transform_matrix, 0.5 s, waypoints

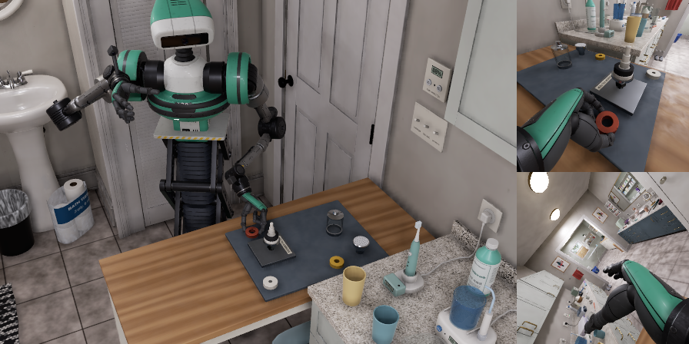R 526 -22 625, 43 90 0, 90 -43 -3, 96, tips 15 -12 123, 21 106 124, 4 106 125, -13 107 122, -28 104 102. L 383 277 28, 59 -11 -80, -19 -98 0, 28, tips 15 -16 124, 15 -74 125, 6 -44 68, -10 -40 60, -21 -40 55. Base. Camera 1957 417 1390, -82 -6 -57, -7 100 -1
right matrix: 0.030 0.903 0.429 0.526 -0.016 -0.429 0.903 -0.022 0.999 -0.033 0.002 0.625; gripper: 0.096; thumb: 0.015 -0.012 0.123; index: 0.021 0.106 0.124; middle: 0.004 0.106 0.125; ring: -0.013 0.107 0.122; little: -0.028 0.104 0.102
left matrix: 0.783 -0.189 0.592 0.383 -0.151 -0.982 -0.113 0.277 0.603 -0.001 -0.798 0.028; gripper: 0.028; thumb: 0.015 -0.016 0.124; index: 0.015 -0.074 0.125; middle: 0.006 -0.044 0.068; ring: -0.010 -0.040 0.060; little: -0.021 -0.040 0.055
base: 0.000 0.000 0.000

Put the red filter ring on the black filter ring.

left matrix: 0.778 -0.201 0.596 0.393 -0.157 -0.980 -0.126 0.286 0.609 0.005 -0.793 0.085; gripper: 0.013; thumb: 0.016 -0.028 0.122; index: 0.016 -0.062 0.123; middle: 0.006 -0.044 0.064; ring: -0.010 -0.041 0.058; little: -0.021 -0.041 0.052
base: 0.000 0.000 -0.001
